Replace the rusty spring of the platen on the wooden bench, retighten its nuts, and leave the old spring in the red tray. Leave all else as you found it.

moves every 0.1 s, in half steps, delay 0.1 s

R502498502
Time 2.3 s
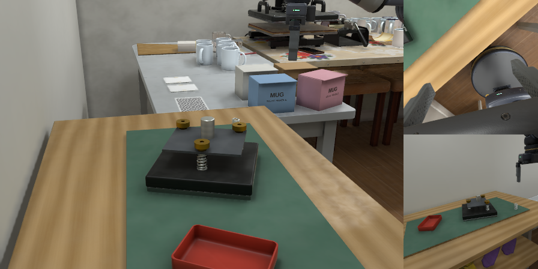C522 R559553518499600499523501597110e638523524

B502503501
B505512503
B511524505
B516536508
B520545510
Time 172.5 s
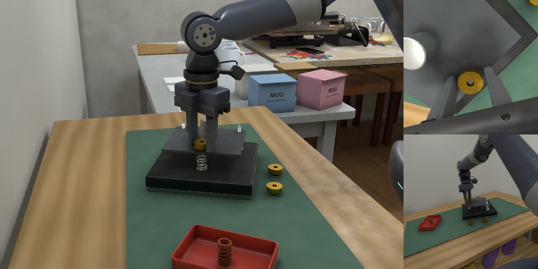C522 R500586447500600500584500446040e578501463

R502498502500418500500
R502498502500446498500
hold
R502498500500494500500
hold
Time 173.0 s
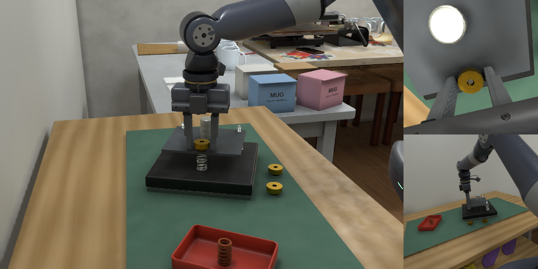C522 R499586447500600500599500486040e578502463

R504498502
hold
hold
hold
R502498502500502500497
hold
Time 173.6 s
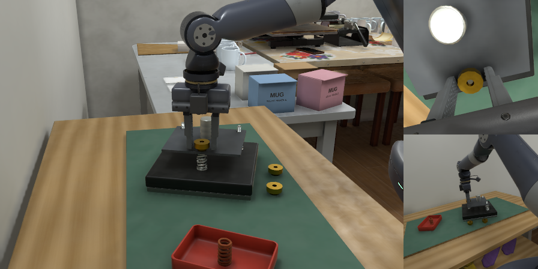C522 R499586447500600500599500485037e578502463

R502498500500500500497
hold
R502498502500500502497
R502498502
R504498502500504500500
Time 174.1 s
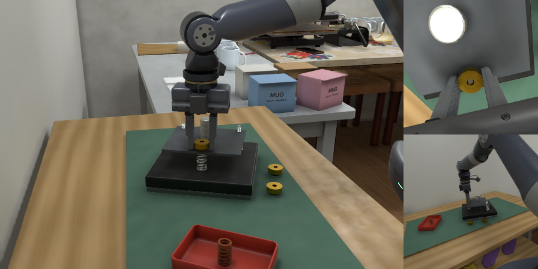C522 R499586447500600500599500485032e578502463

R504498502500530500497
R504498502500558500500
R504498502500572500500
R504498502500568502500
R504498502500542500500
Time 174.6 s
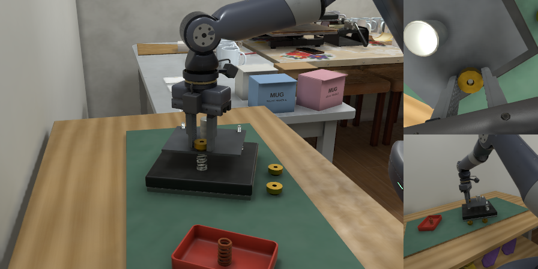C522 R499586447500600500581500442032e578501463

R504498502500516500500
hold
hold
R504498502500500500507
hold
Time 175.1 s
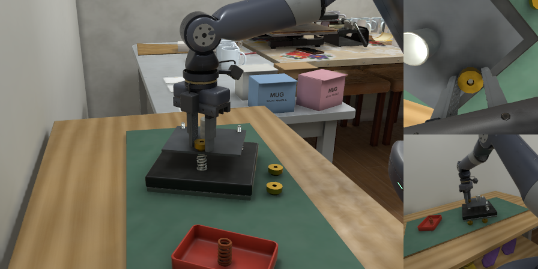C522 R499586447500600500577500436037e578501463

hold
hold
R502498500500482500500
R502498500500454500500
R502498500500434500500
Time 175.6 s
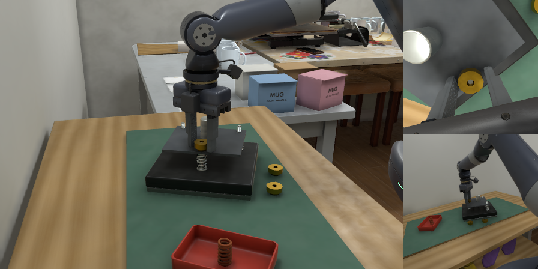C522 R499586447500600500586500448039e578502463

R502498502500426500500
R504498502500444500500
R504498502500474500500
hold
hold
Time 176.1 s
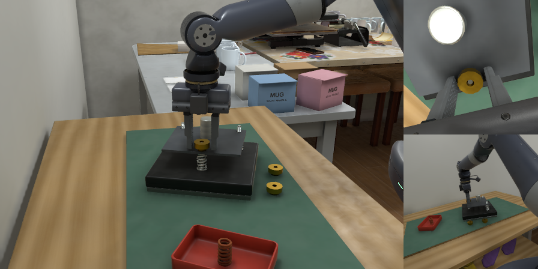C522 R499586447500600500599500485039e578501463

R502498500500500500497
hold
R502498502500500500497
hold
R502498502500500500497
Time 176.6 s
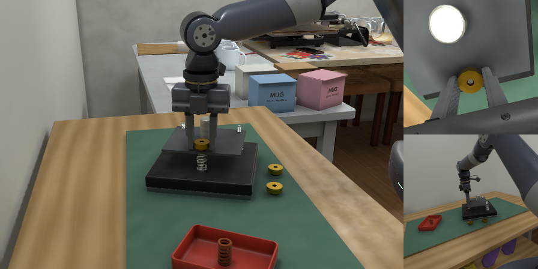C522 R499586447500600500599500486032e578502463

hold
R502498500500506500497
R502498500500530502500
R502498500500558502500
R502498502500572502500
R502498502500568500500
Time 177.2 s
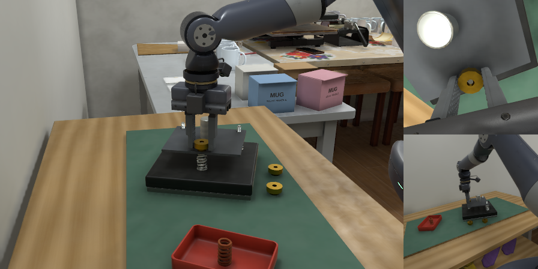C522 R499586447500600500591500458032e578502463

R504498502500544500500
hold
hold
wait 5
R504498502500502500490
R504498502500504500490
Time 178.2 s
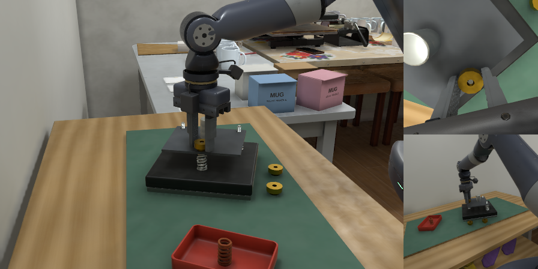C522 R499586447500600500577500436032e578502463

R504498502500520500490
R504498502500536500500
R504498502500528500500
hold
hold
